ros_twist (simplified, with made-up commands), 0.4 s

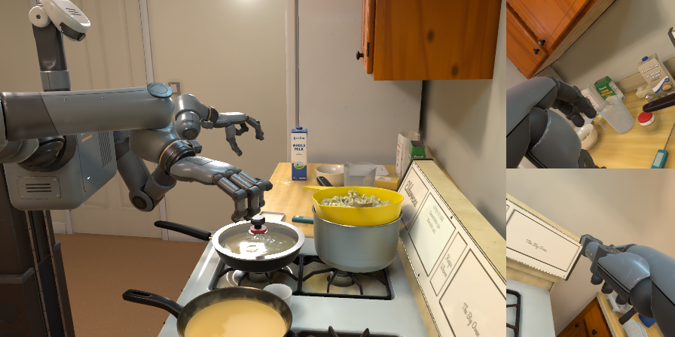R 505 -377 1216, 34 -24 -91, 76 -50 41, 0, tips 66 95 80, 27 81 105, 6 85 111, -16 79 105. L 492 263 1204, 41 24 -88, -74 -46 -48, 65, tips 17 -6 124, 27 -87 124, 6 -88 125, -13 -40 67. Base. Camera 568 -1065 1507, -5 96 -28, 100 4 -3

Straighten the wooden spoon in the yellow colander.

finished: true
